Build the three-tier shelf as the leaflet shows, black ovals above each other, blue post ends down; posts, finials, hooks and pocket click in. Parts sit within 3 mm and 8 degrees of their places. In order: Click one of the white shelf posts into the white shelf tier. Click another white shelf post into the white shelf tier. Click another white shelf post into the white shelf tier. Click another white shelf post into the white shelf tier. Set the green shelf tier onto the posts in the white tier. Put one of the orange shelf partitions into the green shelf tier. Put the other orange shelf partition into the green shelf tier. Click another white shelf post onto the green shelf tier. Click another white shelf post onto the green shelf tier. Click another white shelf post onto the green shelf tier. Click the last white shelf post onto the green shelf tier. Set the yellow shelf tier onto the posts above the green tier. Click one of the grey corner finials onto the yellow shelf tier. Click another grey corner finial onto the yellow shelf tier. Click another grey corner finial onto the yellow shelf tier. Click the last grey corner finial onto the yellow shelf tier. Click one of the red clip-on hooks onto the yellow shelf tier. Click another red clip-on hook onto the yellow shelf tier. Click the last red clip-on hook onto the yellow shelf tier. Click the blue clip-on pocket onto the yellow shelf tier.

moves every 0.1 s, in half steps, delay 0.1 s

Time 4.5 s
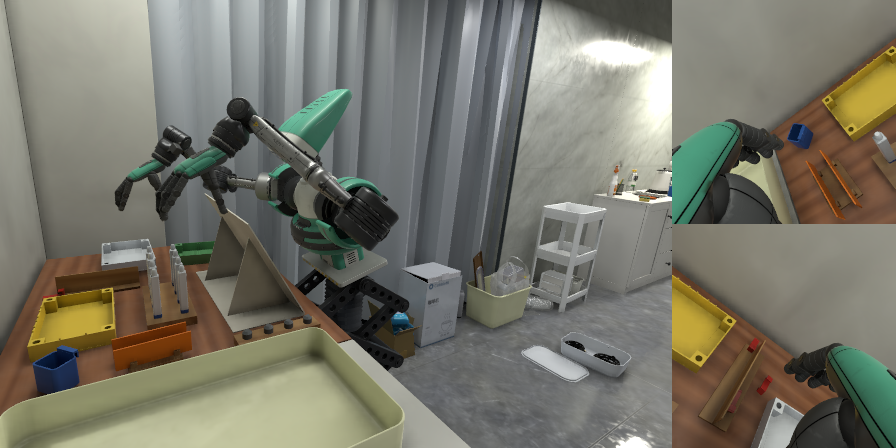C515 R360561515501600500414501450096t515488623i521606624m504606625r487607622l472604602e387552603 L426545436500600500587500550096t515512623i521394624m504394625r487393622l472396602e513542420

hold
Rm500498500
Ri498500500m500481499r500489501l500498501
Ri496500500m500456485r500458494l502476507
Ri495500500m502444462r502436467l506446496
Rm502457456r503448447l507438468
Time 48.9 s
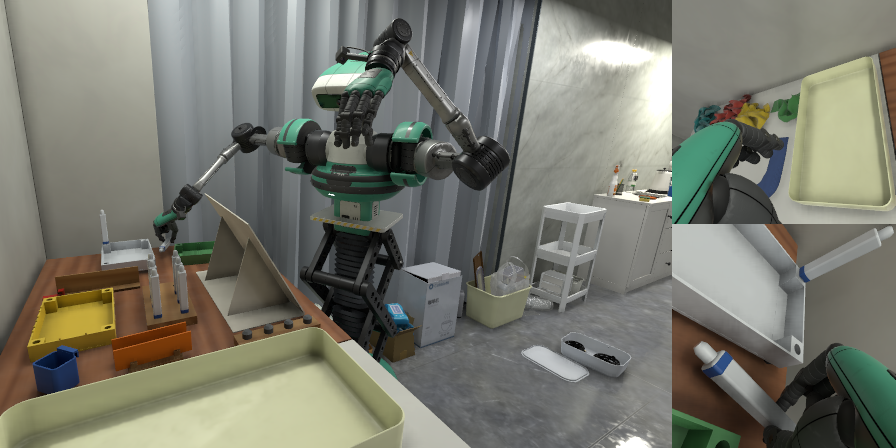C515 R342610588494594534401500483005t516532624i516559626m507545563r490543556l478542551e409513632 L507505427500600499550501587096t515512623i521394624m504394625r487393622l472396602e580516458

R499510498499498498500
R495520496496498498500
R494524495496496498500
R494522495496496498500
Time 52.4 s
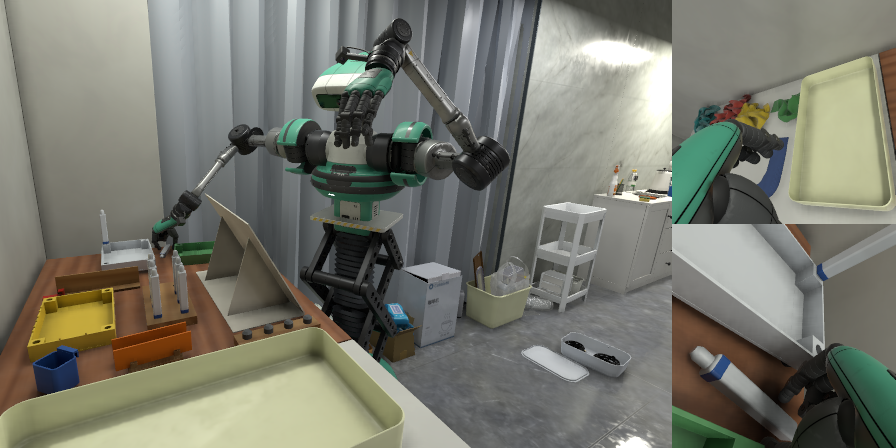C515 R341617587495595530402501480021t515522624i515572626m506544574r490540566l478539559e406515629 L507505427500600499550501587096t515512623i521394624m504394625r487393622l472396602e580516458

hold
R501474502
R501452502
R501458502
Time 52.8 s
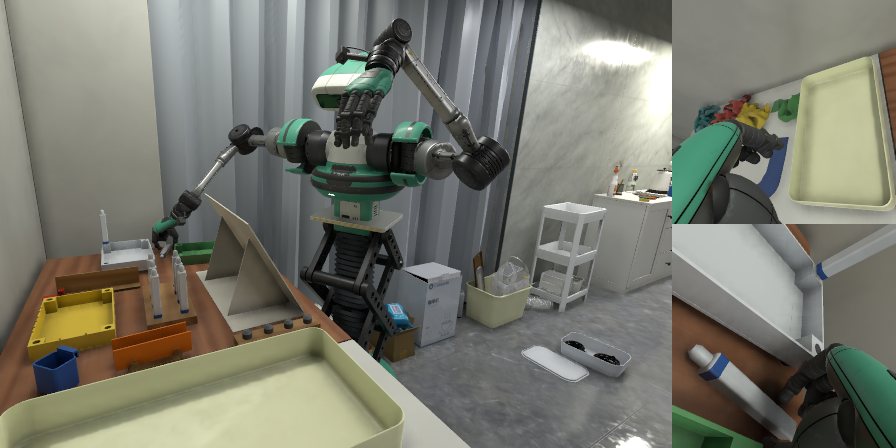C515 R341616587495595531402501480021t515522624i515572626m506544574r490540566l478539559e407514630 L507505427500600499550501587096t515512623i521394624m504394625r487393622l472396602e580516458

R500482500
Re495492493
R497498499
R500490500496500498500
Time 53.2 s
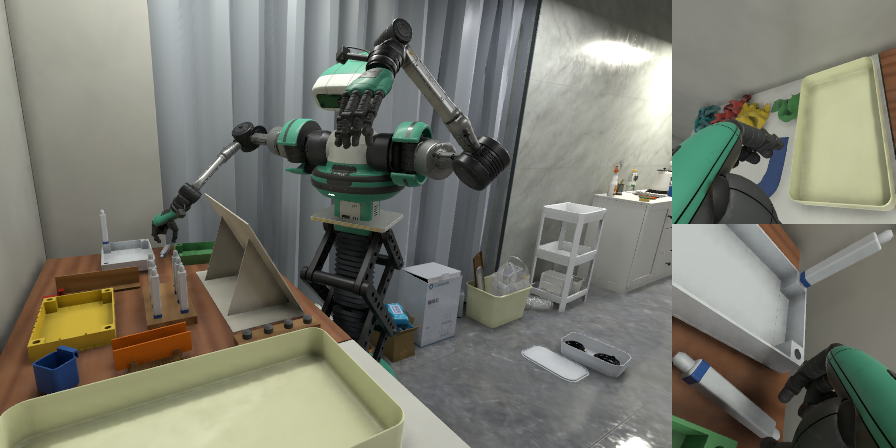C515 R341610587494595530402501480021t515522624i515572626m506544574r490540566l478539559e409512632 L508505427500600499550501587096t515512623i521394624m504394625r487393622l472396602e580516458

R501482502489500498500
R502486506479500498500
R500494507472500495500
R498500511465502492500
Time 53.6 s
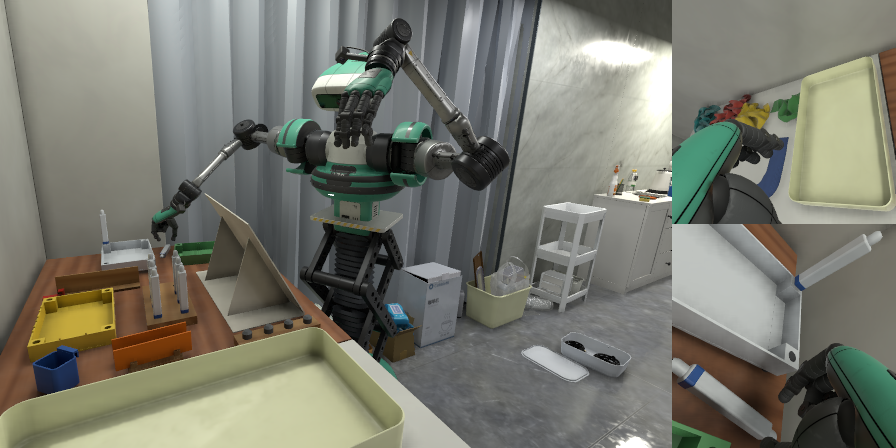C515 R341608587496597524402501480021t515522624i515572626m506544574r490540566l478539559e411509633 L507505427500600499550501587096t515512623i521394624m504394625r487393622l472396602e579516458

R497500509463500492500
R498500511461500493500
R501498512461500493500
R501498512461502493500
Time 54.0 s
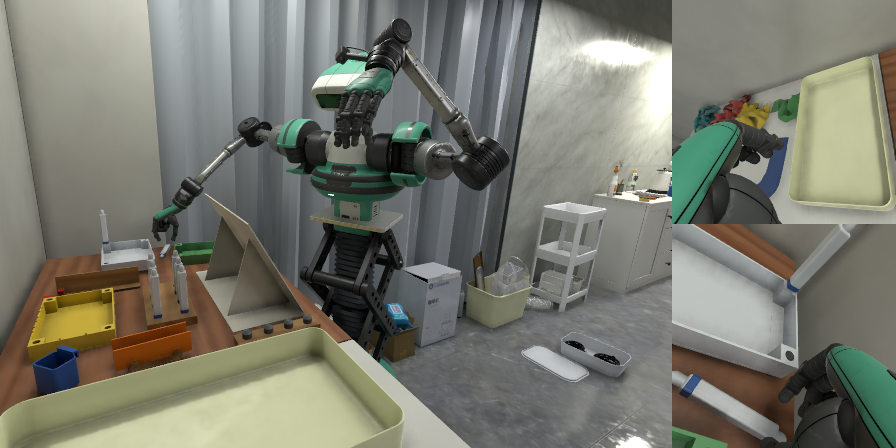C515 R341608588501600499402501480021t515522624i515572626m506544574r490540566l478539559e414507637 L507505427500600499550501587096t515512623i521394624m504394625r487393622l472396602e579516458

R500500510464502493500
R498500508467500494500
R497500507468500495500
R497502507465500495500
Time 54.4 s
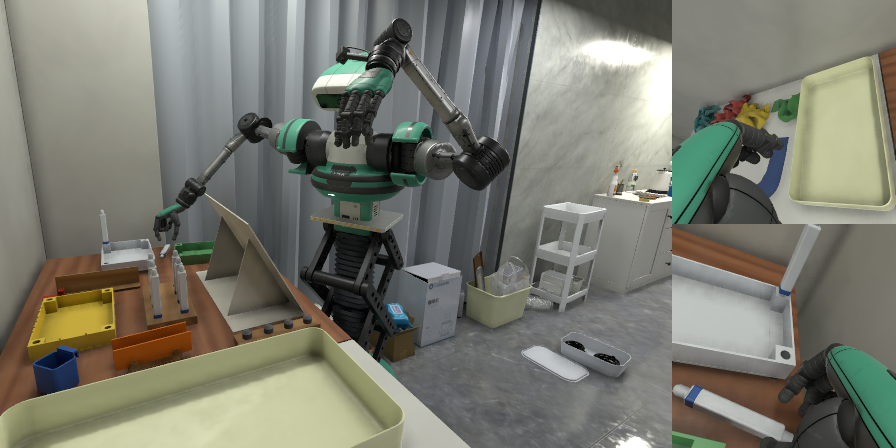C515 R341608589506596474402501481021t515522624i515572626m506544574r490540566l478539559e413501634 L508505427500600499550501587096t515512623i521394624m504394625r487393622l472396602e579516458

R500502507462500494500
R501502509461500493500
R501504512463500492500
R501504509463500492500
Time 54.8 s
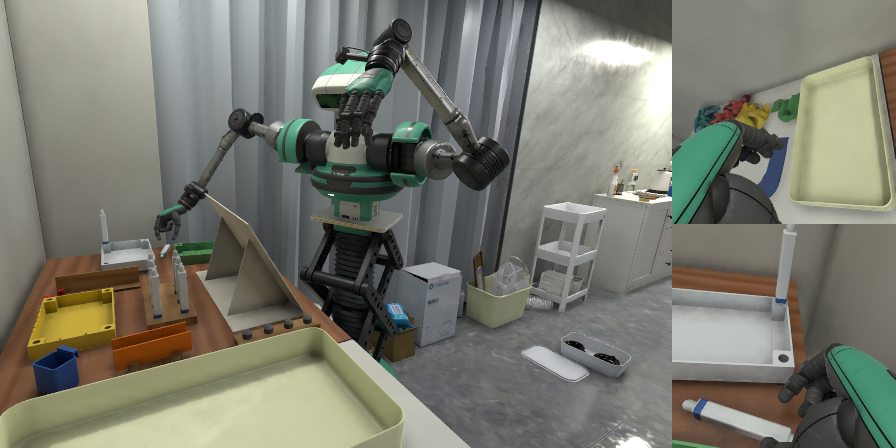C515 R340608590509587451402500481021t515522624i515572626m506544574r490540566l478539559e407500627 L507505426500600499550501587096t515512623i521394624m504394625r487393622l472396602e579516458

R502506506464500493500
R501504504469500494500
R499504503478500496500
R499500503486502497500
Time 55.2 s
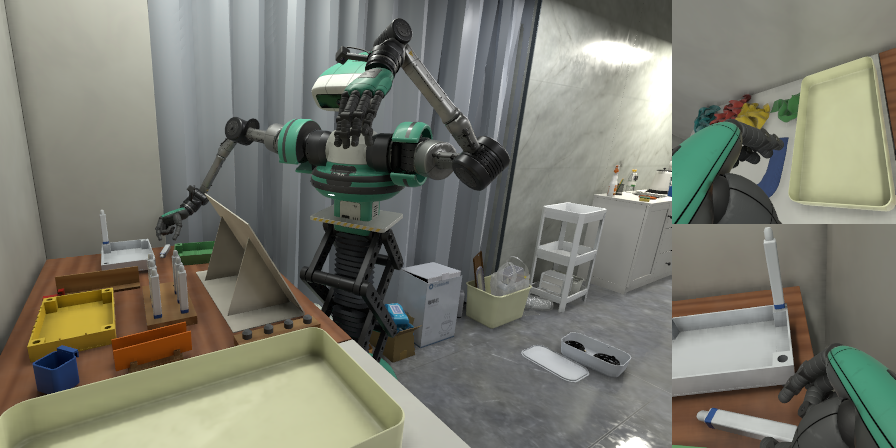C515 R341608590513571431402501481021t515522624i515572626m506544574r490540566l478539559e404507625 L507505427500600499550501587096t515512623i521394624m504394625r487393622l472396602e579516458

hold
hold
hold
R497510499498494501500
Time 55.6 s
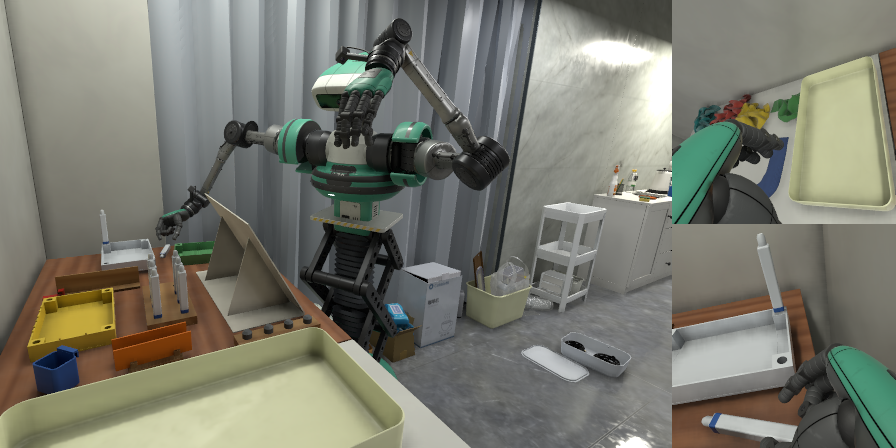C515 R341608591514567427402501482021t515522624i515572626m506544574r490540566l478539559e404510625 L507505427500600499550501587096t515512623i521394624m504394625r487393622l472396602e579516458

R496522501498490501500
R496532501498492501500
R498534501498496501500
R500532500
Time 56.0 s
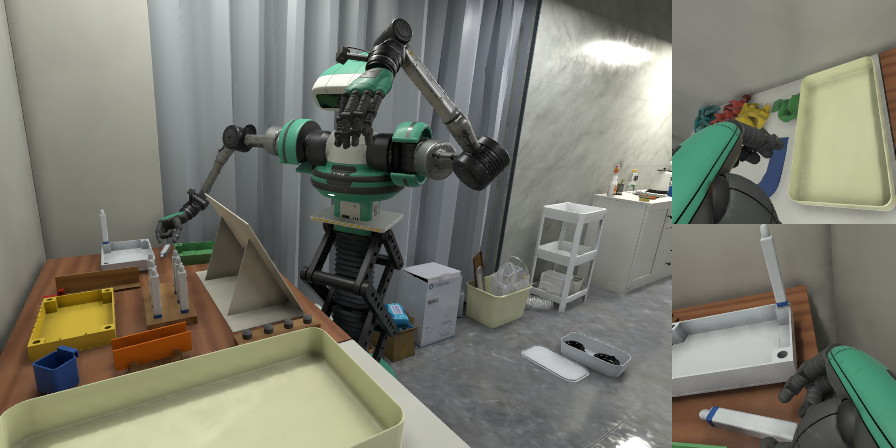C515 R340612591517566427403500478021t515522624i515572626m506544574r490540566l478539559e402515623 L507505427500600499550501587096t515512623i521394624m504394625r487393622l472396602e579516458

R502528499
R502516499
R500506500
hold
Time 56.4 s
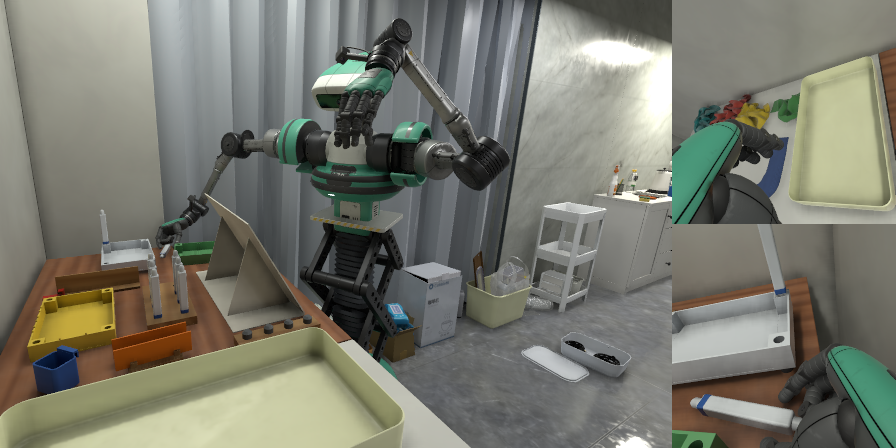C515 R340617590517566427403499477021t515522624i515572626m506544574r490540566l478539559e401521621 L507505427500600499550501587096t515512623i521394624m504394625r487393622l472396602e579516458

Rt500503500i500495500
Rt500505500i500493500
Rt500505500i500493500
Rt500505500i500493500
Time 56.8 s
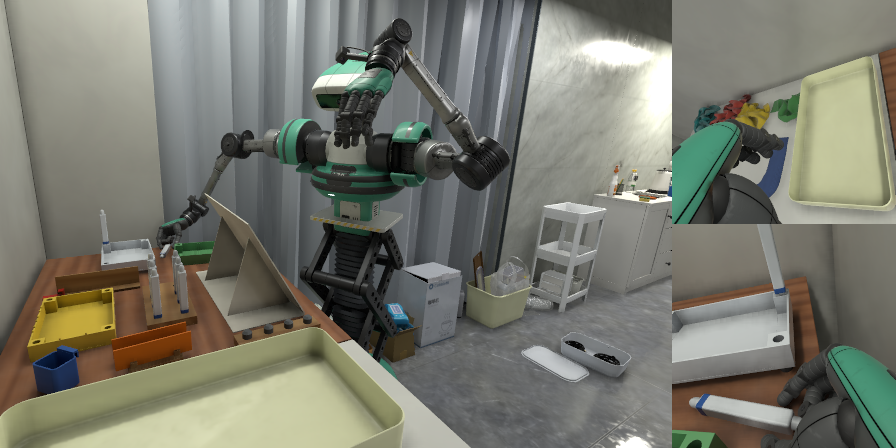C515 R340618591517566427403499477015t515525624i515567626m506544574r490540566l478539559e401521621 L507505427500600499550501587096t515512623i521394624m504394625r487393622l472396602e579516458

Rt500505500i500493500
Rt500504500i501493500
Rt500504500i501492500
Rt500501500i501496499
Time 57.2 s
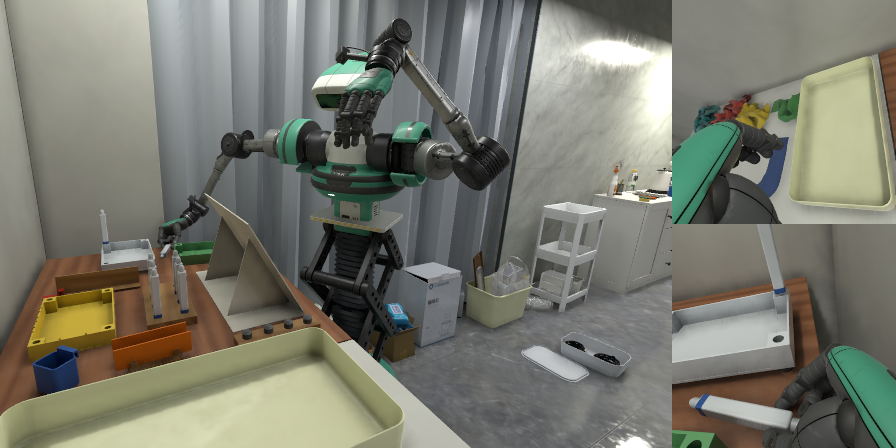C515 R340618591517566427403499477007t515529625i516560626m506544574r490540566l478539559e401521621 L507505427500600499550501587096t515512623i521394624m504394625r487393622l472396602e579516458

Rt501509497i502490496m500500499r500500499l501500499
Rt502517494i503484493m500500497r500500497l501500497
Rt502522492i503480491
Ri503481492m500500497r500500497
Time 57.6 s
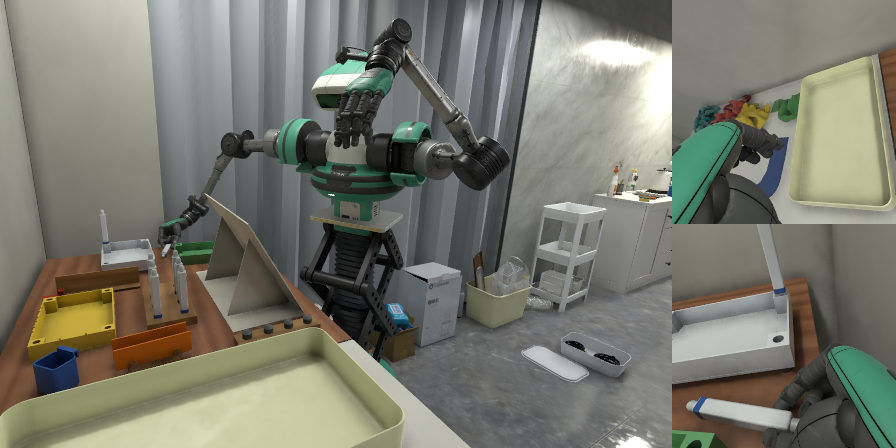C515 R340618591517566427403499477005t515530624i517558626m506544572r490540564l479539558e401521621 L507505427500600499550501587096t515512623i521394624m504394625r487393622l472396602e579516458

Rm500500497r500500497l500500498
Rt502519494m500500497l500500498
Rt503519494i502480492m500500497r500500497l500501498
Rm500500497r500500497l500501498
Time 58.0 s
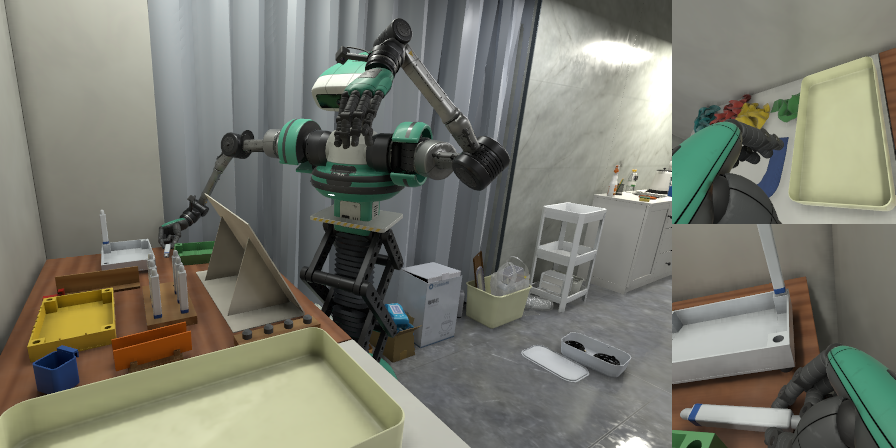C515 R340618591517566427403499477005t514531624i518558626m506544569r490540561l479539555e401521621 L507505427500600499550501587096t515512623i521394624m504394625r487393622l472396602e579516458

R500488500
R500466500502500499500m500500497r500501498l500501498
R503440501508498502500
R512418499521496505500t504520494m500500497r499501498l500501498
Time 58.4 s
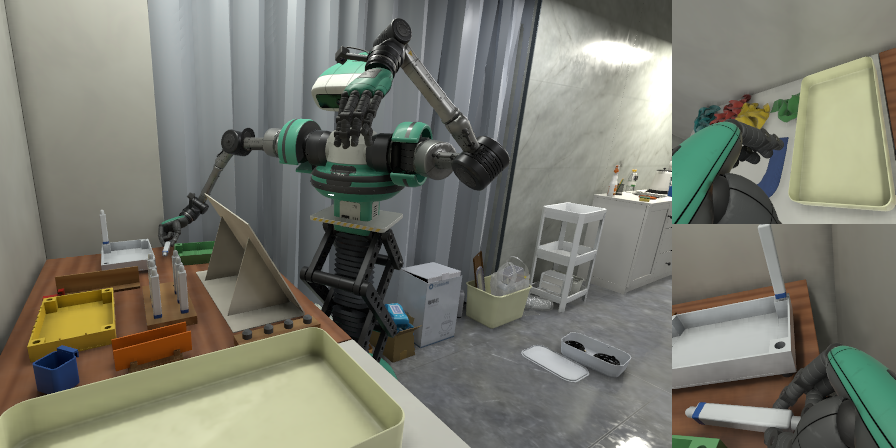C515 R340614591517567427403500477005t515531624i517558626m506544566r491541558l479541553e402518622 L507505427500600499550501587096t515512623i521394624m504394625r487393622l472396602e579516458

R524404496532494507500
R532398490536492510500
R538402481538492510500t504520493m500501499r500502499e559378508
R538406471538492510500
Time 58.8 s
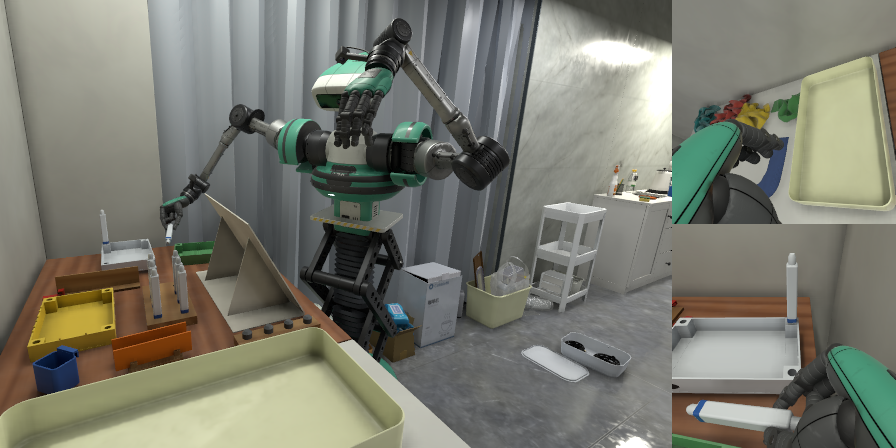C515 R345596590515581444404499473005t515531624i517558626m507544563r490541556l478542551e409495627 L507505427500600499550501587096t515512623i521394624m504394625r487393622l472396602e579516458

R534412457537492511500
R528418442537490511500
R518430427537490511500
R503444416537492511500
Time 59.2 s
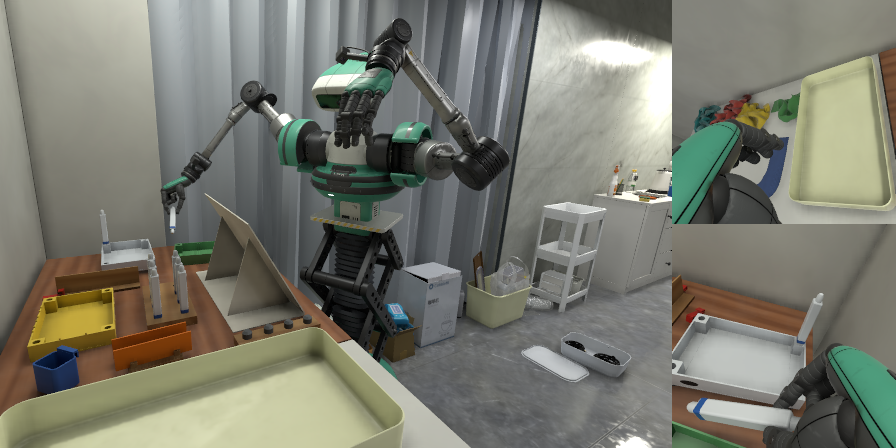C515 R351579581510594468405499468005t516531624i517558626m507545563r490543556l478542551e421474624 L508505427500600499550501587096t515512623i521394624m504394625r487393622l472396602e579516458

R490458407536492514500
R480470404536492514500
R477480407533492513500
R472490410532492515500e480488400
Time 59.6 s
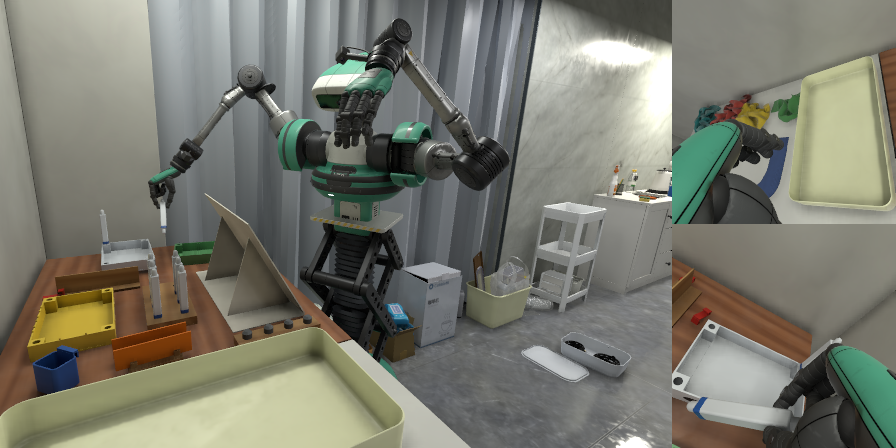C515 R349572564502600494407500462005t516531624i517558626m507545563r490543556l478542551e421462606 L507505427500600499550501587096t515512623i521394624m504394625r487393622l472396602e579516458

R470496414532494515500e475508432
R467500416532494515500e466522451
R464502416535492515500e459534455
R459506416534492518500e453544452
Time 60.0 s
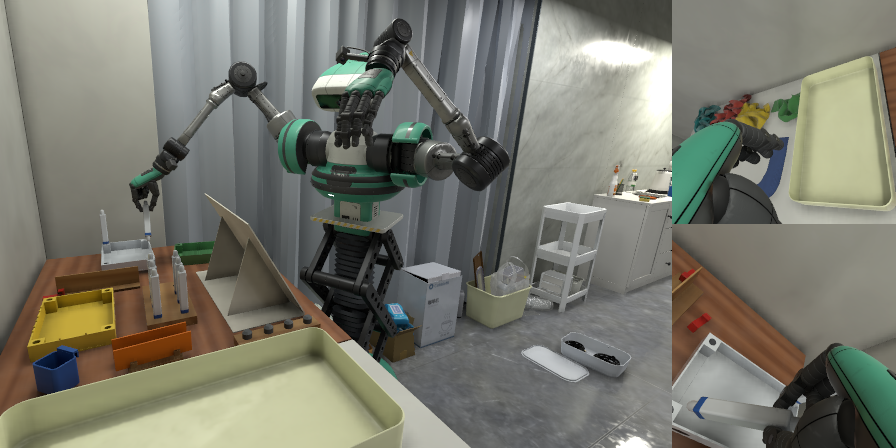C515 R343571548492598517409500458005t516531624i517558626m507545563r490543556l478542551e416463588 L508505427500600499550501587096t515512623i521394624m504394625r487393622l472396602e579516458

R459510416534494518500e453554445
R455512417534494521500e455560438
R456516418534492521500e461566430
R455518424534492521500e468570422
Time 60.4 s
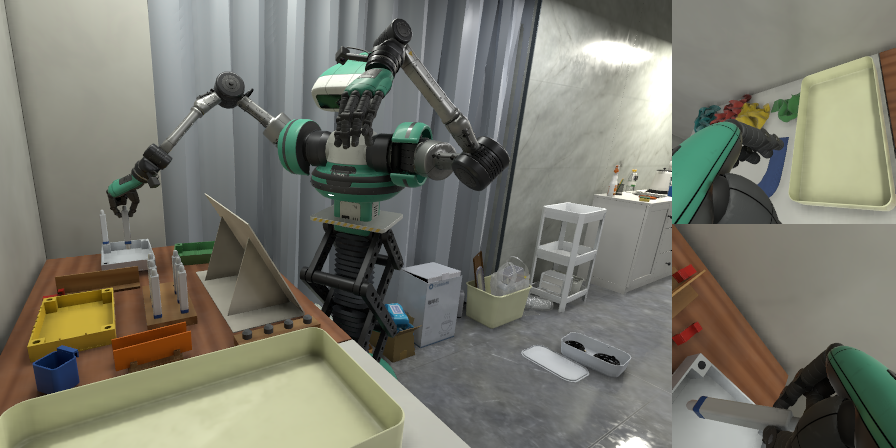C515 R334574532479589540412501453005t516531624i517558626m507545563r490543556l478542551e407473577 L507505427500600499550501587096t515512623i521394624m504394625r487393622l472396602e579516458

R460520431531492520500e477570424
R467518445526494516500e483564439
R477516463518494512500e489550459
R488506482e494526477
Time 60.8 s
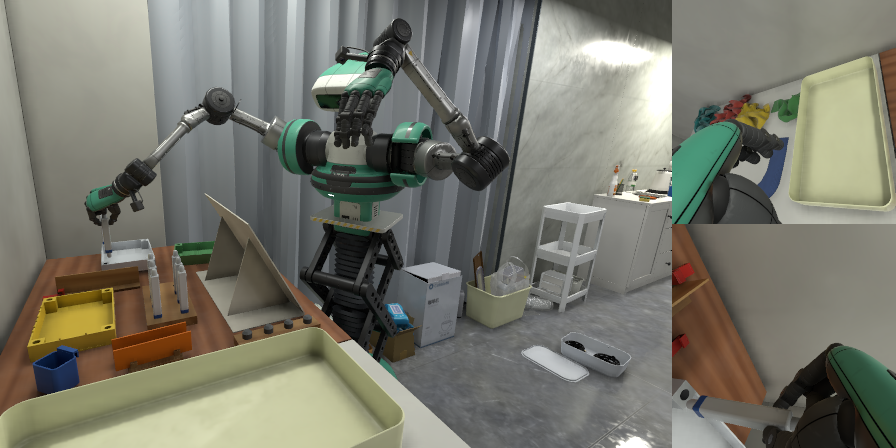C515 R326577519468576557414501450005t516531624i517558626m507545563r490543556l478542551e402487563 L507505426500600499550501587096t515512623i521394624m504394625r487393622l472396602e579516458

R495502496e498508494
hold
hold
R502506499501498504500e498504501
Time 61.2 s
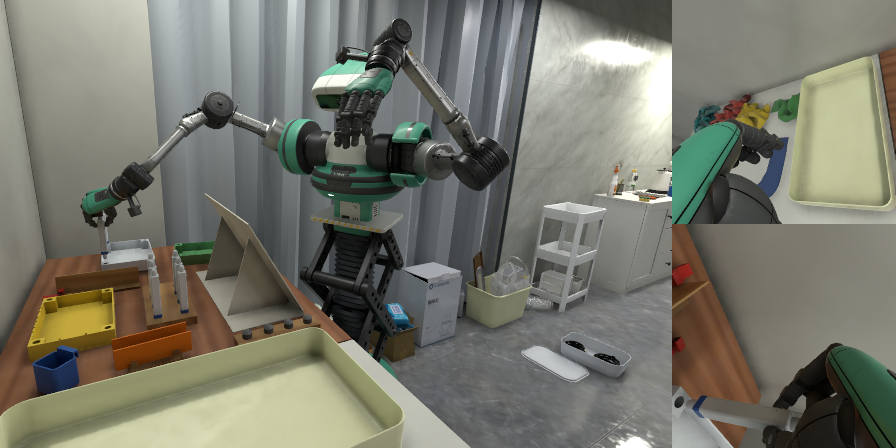C515 R325578518466574557414501448005t516531624i517558626m507545563r490543556l478542551e401490560 L507505427500600499550501587096t515512623i521394624m504394625r487393622l472396602e579516458

R504514499503496508500e497508499
R506520501505496507500e494514499
R504518502505496507500e494514502
R501516502e492516503
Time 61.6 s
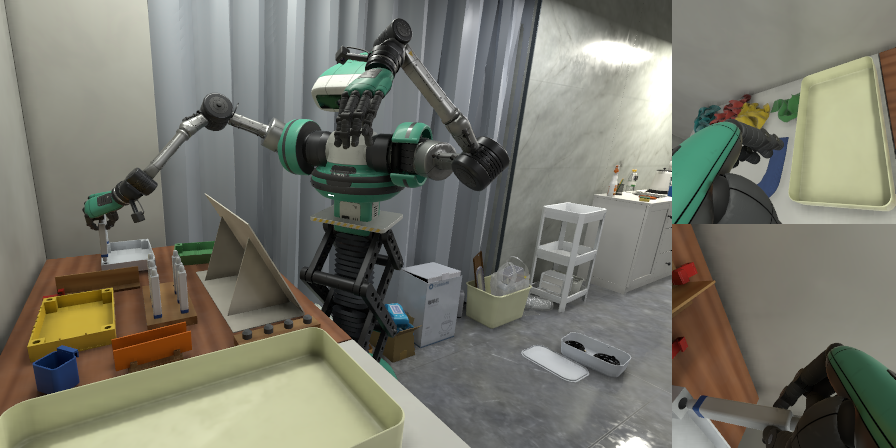C515 R325581518462572558416498446005t516531624i517558626m507545563r490543556l478542551e401491560 L507505427500600499550501587096t515512623i521394624m504394625r487393622l472396602e579516458

R501516502e492516506
R500516500e492518506
R501520502e492518506
hold
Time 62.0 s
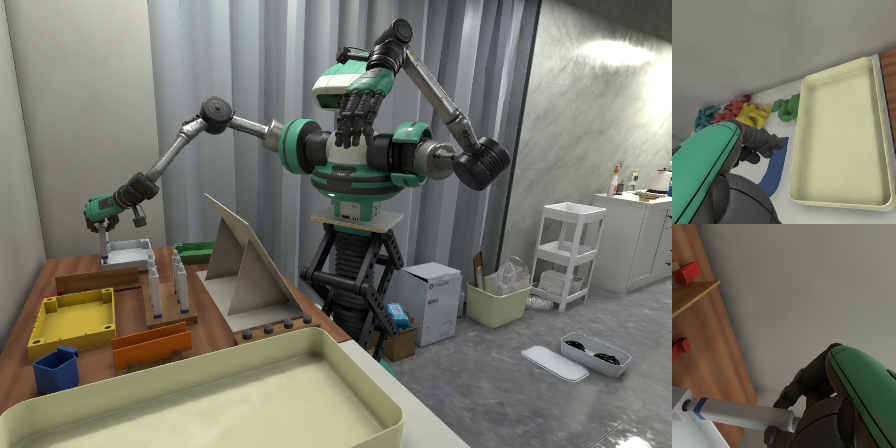C515 R326582518459571558416497446005t515532624i516559626m507545563r490543556l478542551e399494561 L508505427500600499550501587096t515512623i521394624m504394625r487393622l472396602e579516458

hold
R497518507
hold
Rt506519494
R497512507
R498504508e496500512
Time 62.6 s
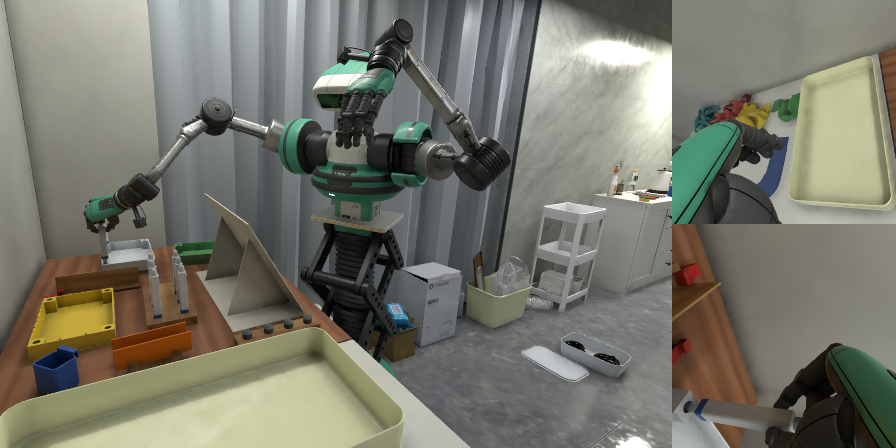C515 R326582517459571558416496445005t514532624i516559626m507545563r490543556l478542551e399495561 L508505427500600499550501587096t515512623i521394624m504394625r487393622l472396602e579516458

R498494508e494500519
R499486506e493500522
R498484501e495500518
R500488500
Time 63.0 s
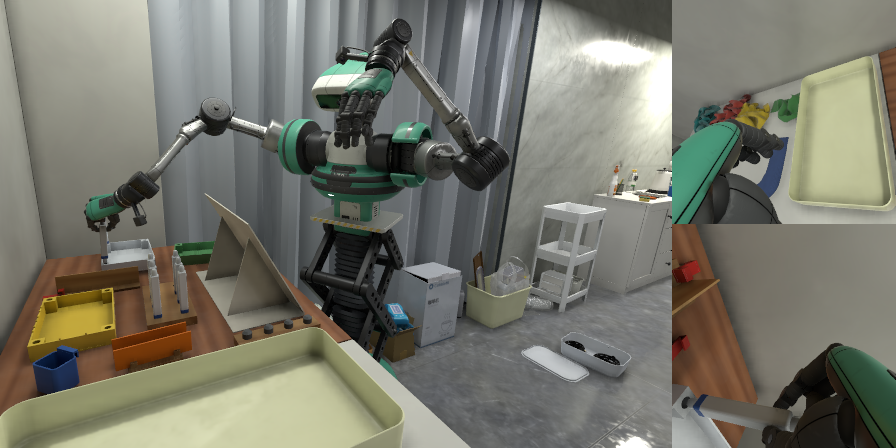C515 R326582518460571558416497446005t517531624i517558626m507545563r490543556l478542551e398495564 L507505427500600499550501587096t515512623i521394624m504394625r487393622l472396602e579516458

hold
hold
hold
R498500501501496494500
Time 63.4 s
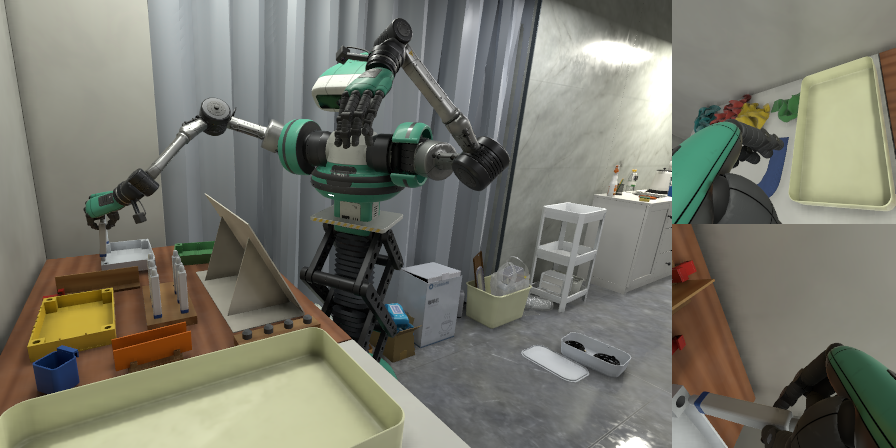C515 R326580518460571558416497446005t518531624i517558626m507545563r490543556l478542551e397495566 L508505427500600499550501587096t515512623i521394624m504394625r487393622l472396602e579516458

R497500502502494489500
R496502501501492487500
R496506501500494490500
R498510501501496494500
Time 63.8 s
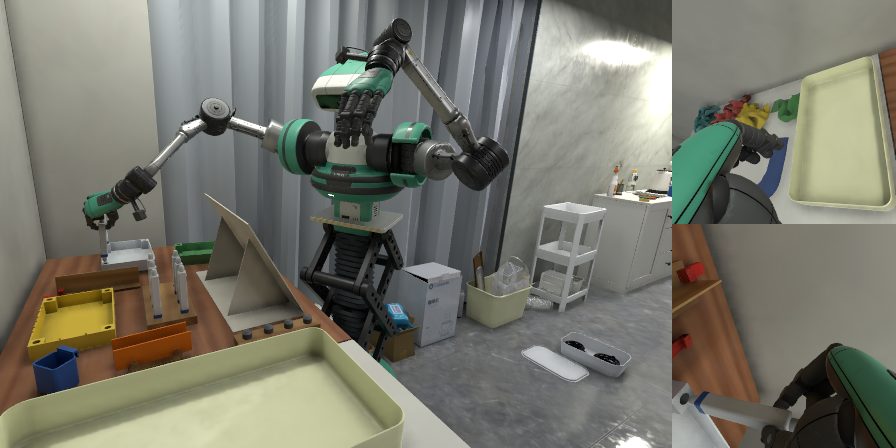C515 R325580518462573557418503443005t518531624i517558626m507545563r490543556l478542551e397495567 L507505427500600499550501587096t515512623i521394624m504394625r487393622l472396602e579516458

R501514502
R500514500
R500514500t501519493
hold
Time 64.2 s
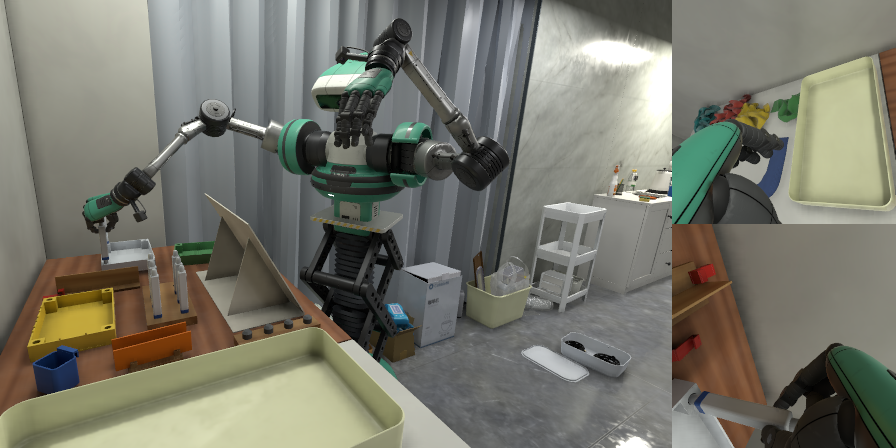C515 R325583518463573557419505441005t518531624i517558626m507545563r490543556l478542551e397496567 L507505427500600499550501587096t515512623i521394624m504394625r487393622l472396602e579516458

R501504502
hold
hold
R500498500
R500500500t502530488i505470485m500500501
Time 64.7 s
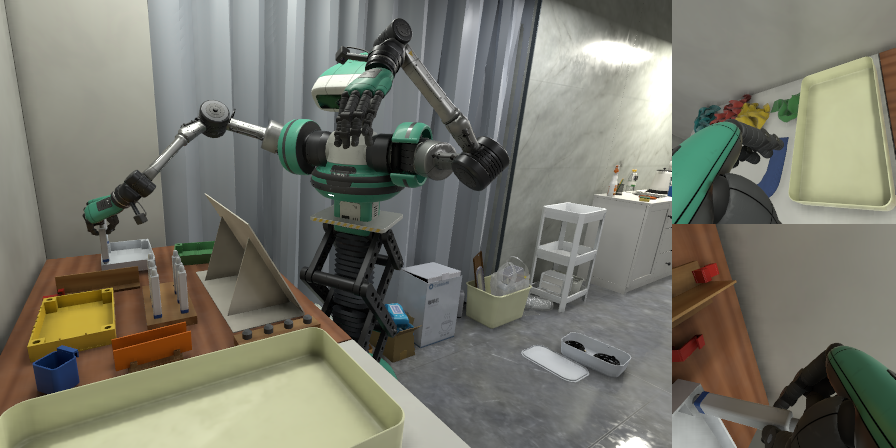C515 R325584518463573557419505441005t518531624i517558626m507545563r490543556l478542551e397497566 L507505427500600499550501587096t515512623i521394624m504394625r487393622l472396602e579516458

R500504500499500498500t504540479i508460475
R500506500t501522492i503478490
Rt500499500i501500500m500500499
Rt500498500i499501500m500500499
R503502501500498500500t500498500i497502500
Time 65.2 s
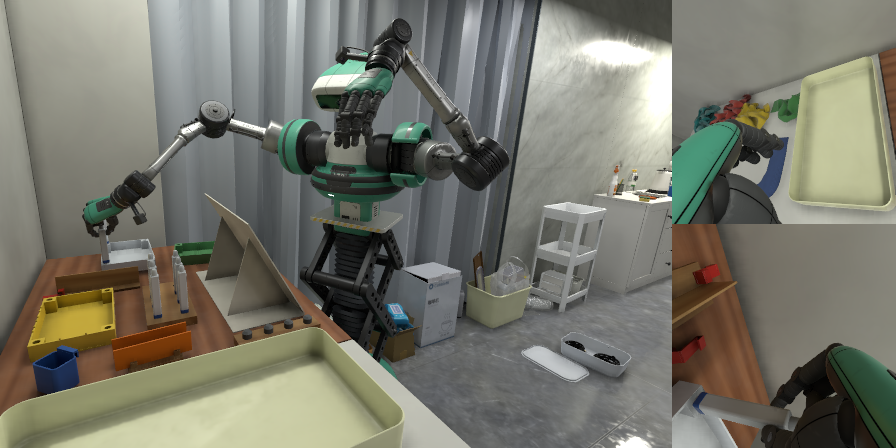C515 R325584518463574557419505441006t518531624i521558626m507545563r490543556l478542551e397497566 L507505427500600499550501587096t515512623i521394624m504394625r487393622l472396602e579516458

Rt500499500i499502500
Rt500498500i499503500
Rt499492500i498511499m500499504r500499504l500499501
Rt498491500i498511499m500499506l501498505
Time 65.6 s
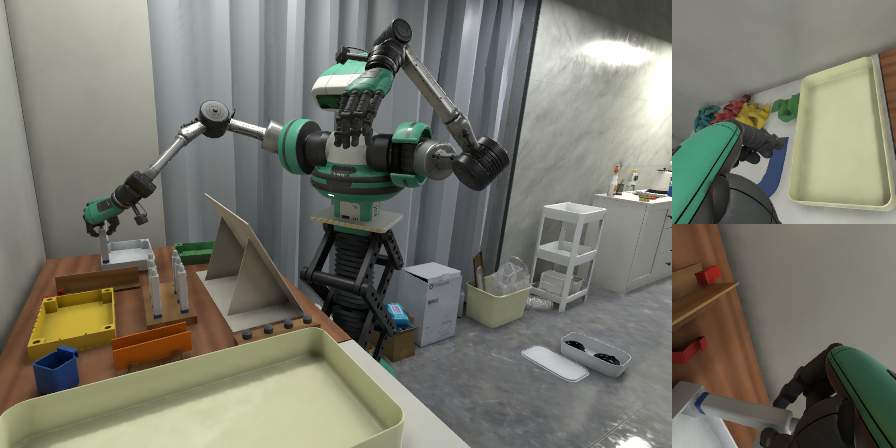C515 R325585518463574556420505440010t518528624i517562626m507545563r490543556l478542551e396497567 L507505427500600499550501587096t515512623i521394624m504394625r487393622l472396602e579516458

Rt498494500r500498507l500499504
Rt498498500m500500506l500499503
Rm500500506r500501503l500500502
Rr500500502
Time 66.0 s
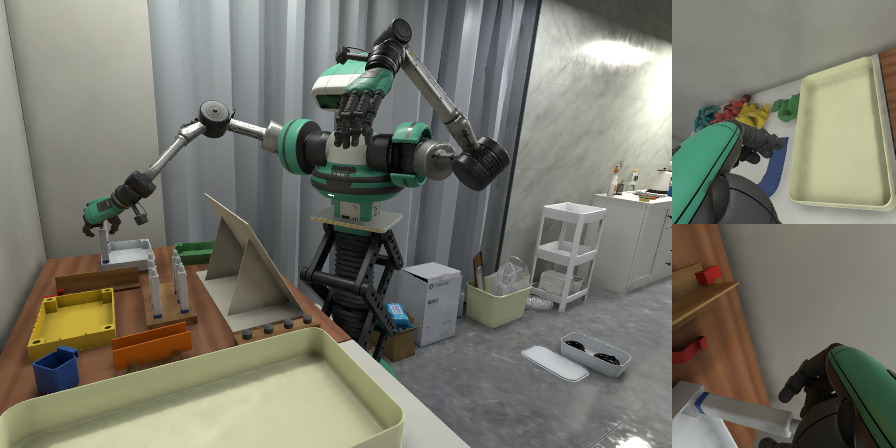C515 R325585518463574556420505440022t516521624i515572625m507544568r490541561l478540555e396497567 L507505427500600499550501587096t515512623i521394624m504394625r487393622l472396602e579516458

Rr500500502l500500502
Rr500499503
Rr500500502l500500502
Rr500499501
Rl501500501
R500498500
R500488500l501499501
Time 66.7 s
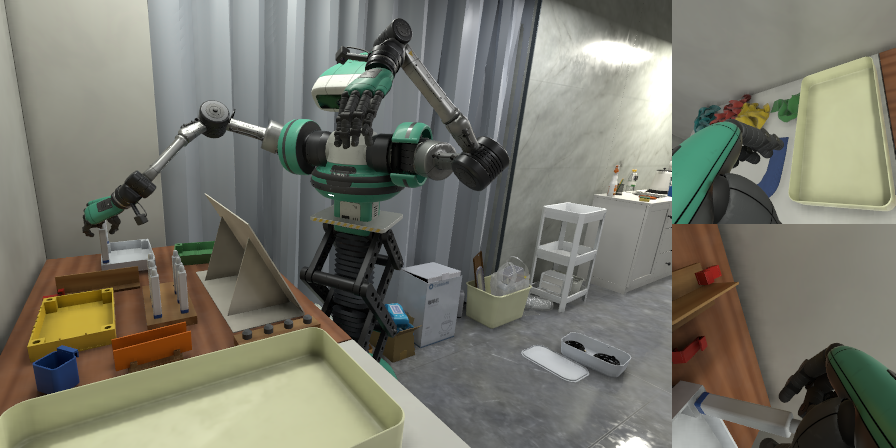C515 R325585518463574556420505440022t515521624i515573625m507544574r490540566l478540559e396497567 L507505427500600499550501587096t515512623i521394624m504394625r487393622l472396602e579516458

R501476502
R501472502
R501476502
hold
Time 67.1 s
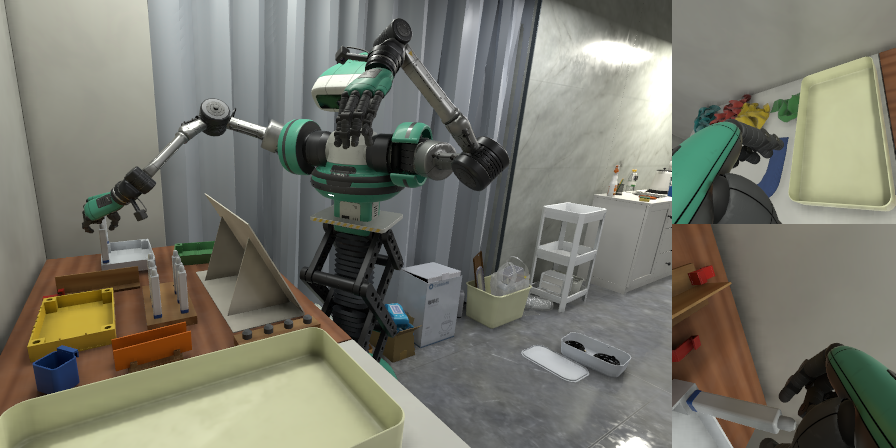C515 R325581518463574556420505440022t515521624i515573625m507544574r490540566l479539560e397495568 L507505427500600499550501587096t515512623i521394624m504394625r487393622l472396602e579516458

hold
hold
R500498500t500505500i500496500
hold
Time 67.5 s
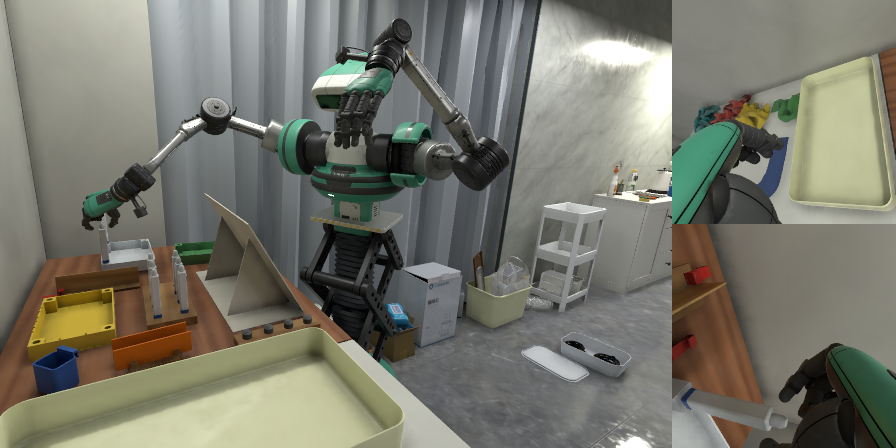C515 R325580518463574556420505440022t515521624i515573625m507544574r490540566l479539560e397494569 L507505427500600499550501587096t515512623i521394624m504394625r487393622l472396602e579516458

Rt500505500i500496500
Rt500504500i500496500
Rt500504500i500496500
Rt500504500i500496500
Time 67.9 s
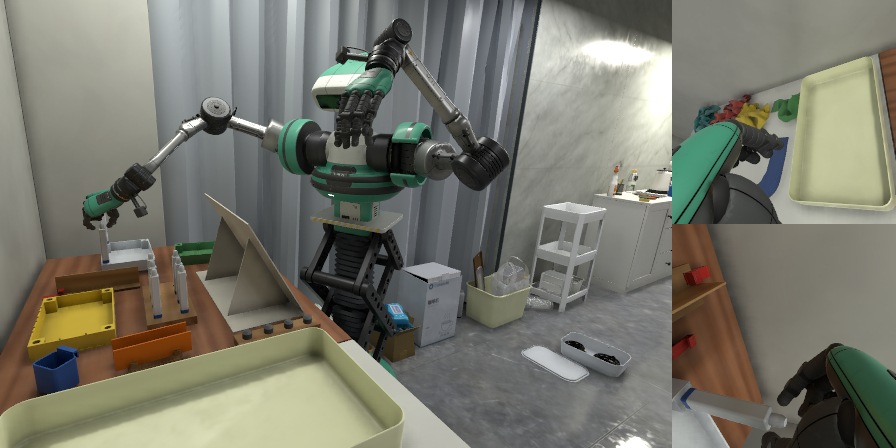C515 R325580518463574556420505440014t515527624i515568625m507544574r490540566l479539560e397494569 L507505427500600499550501587096t515512623i521394624m504394625r487393622l472396602e579516458

Rt500504500i500496500
Rt500504500i500496500
Rt500504500i500496500
Rt500504500i500496500
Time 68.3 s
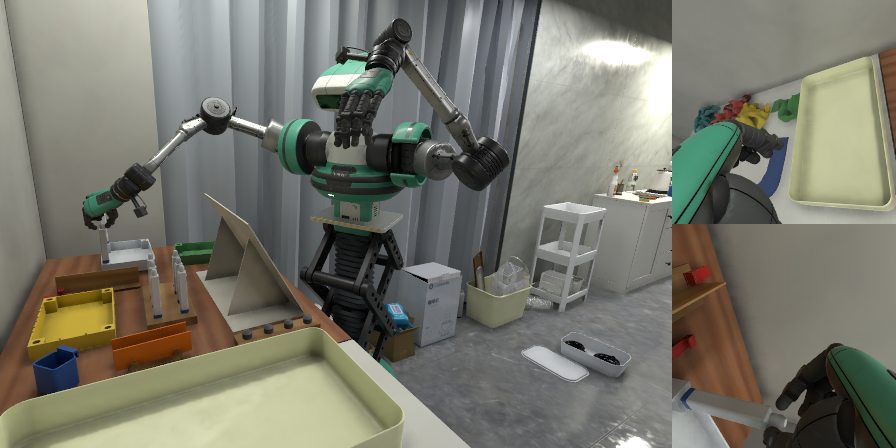C515 R325580518463574556420505440007t515532624i515563625m507544574r490540566l479539560e397494569 L507505427500600499550501587096t515512623i521394624m504394625r487393622l472396602e579516458

Rt500504500i501495500
Rt500504500i501495500
Rt500501500i500498500
Rt500505498i500496498l500500499
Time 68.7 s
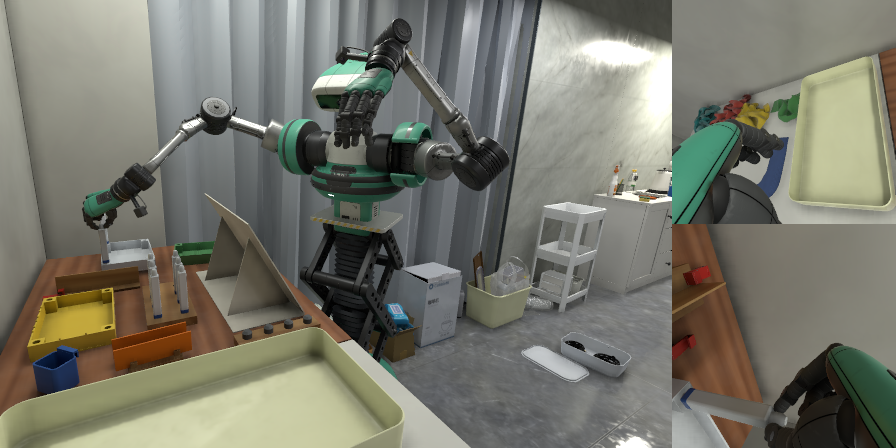C515 R325580518463574556420505440002t515534625i516559626m507544574r490540566l479539560e397494569 L507505427500600499550501587096t515512623i521394624m504394625r487393622l472396602e579516458

Rt501509497i501491497m500500497r500500497l500500498
Rt501513496i502488496l501500497
Rt500507498i501493498m500500497r500500497
Rt500505498i501496498m500500497r500500497l501501497
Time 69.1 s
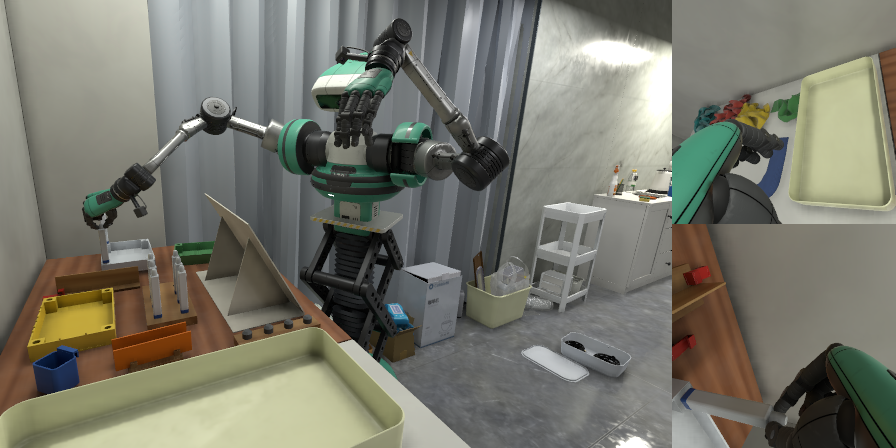C515 R325580518463574556420505440000t516536624i516558625m507544571r490540564l479539557e397494569 L507505427500600499550501587096t515512623i521394624m504394625r487393622l472396602e579516458

Rm500500497r500500497
Rm500500497r500500497l500500498
Rm500500497r500501498l500500498
R500500500
R500508500
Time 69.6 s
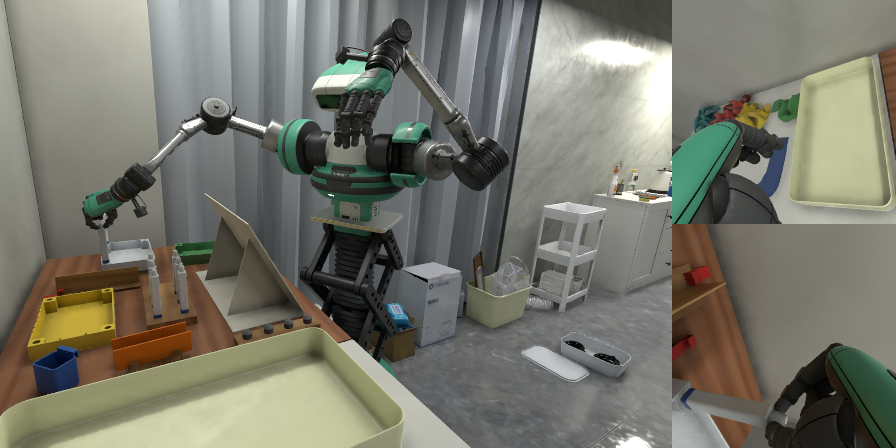C515 R325580518463574556420505440001t516535624i516559625m507544567r491540560l479540554e397494569 L507505427500600499550501587096t515512623i521394624m504394625r487393622l472396602e579516458

R500516500500502500500t500505499m500500499r499501499l500501499
R500522500i501494499
R501528502t502507498i501493498m500500498r500501498
Rm500501498r500501498l500501499
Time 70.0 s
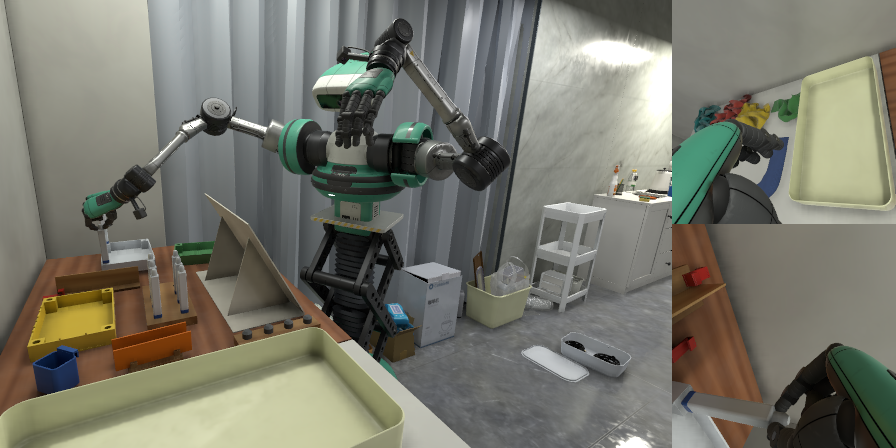C515 R325580518463574556419504441001t514536624i516559625m507544566r490541559l479540553e397495567 L508505427500600499550501587096t515512623i521394624m504394625r487393622l472396602e579516458

R499524506t502506498i501494498m500500499r500501499
Rt502507498i501493498m500500501r500501500l500500501
Rt503507498i501492498r500500501
Rt503509498i501491498
R499518506t504510498i502489497
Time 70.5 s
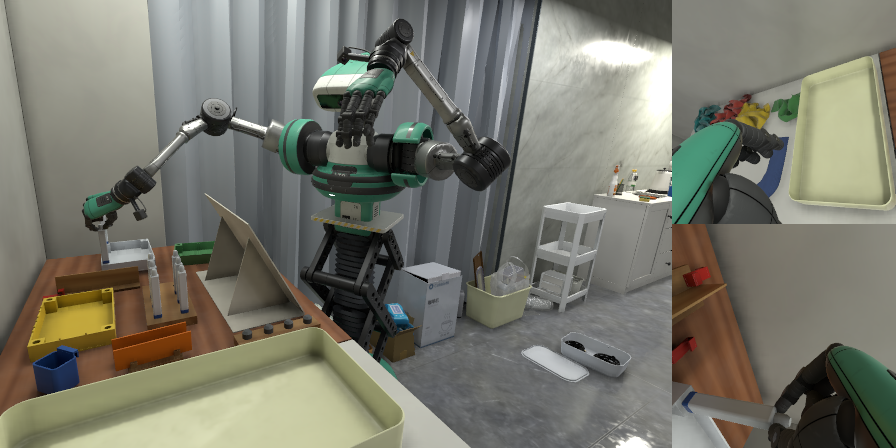C515 R325581518462573556419504441002t512535623i516560625m507544565r490542558l478541553e397496567 L508505427500600499550501587096t515512623i521394624m504394625r487393622l472396602e579516458

R498504504t506511497i502487496m500500499r500501499l500500499
R497494507t507512497i502486495
R498488504t506514496i502485495m500500498r500501498l500501498
R499488503
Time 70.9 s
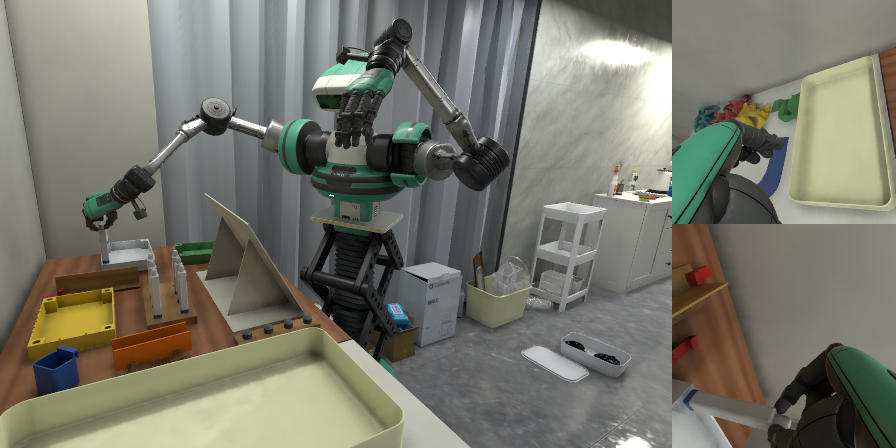C515 R325580518463574557419505441002t514534624i516559625m507544565r490543558l478541552e397495567 L508505427500600499550501587096t515512623i521394624m504394625r487393622l472396602e579516458

Rt501515495i502489496
Rt499510497i501494498m499501499r499500499
Rt498506498i500497499
Rm500500501r500500501
Ri501496499l501500501
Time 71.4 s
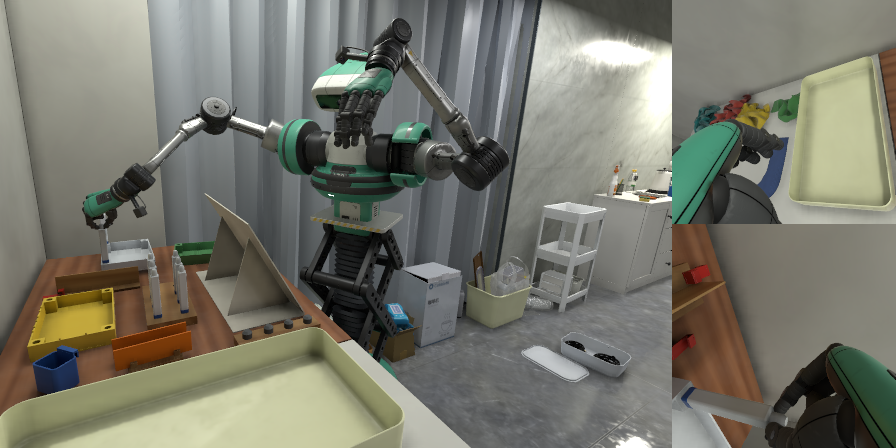C515 R325580519463574557419505441001t515535624i516558625m506545563r490543557l478542551e397494568 L507505427500600499550501587096t515512623i521394624m504394625r487393622l472396602e579516458

hold
hold
R500498500
hold
R500496500
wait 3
